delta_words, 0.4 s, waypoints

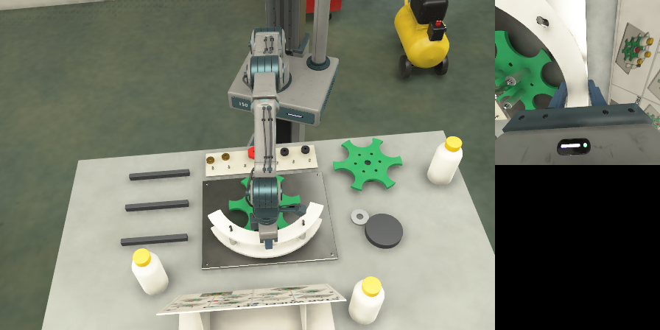R -19 1157 638, 0 100 0, 6 0 -100, 40. Base. Camera 1259, -5 79 61, 100 7 0

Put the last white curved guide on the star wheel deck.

R down 6 tipaway 0 close 40 B500500500
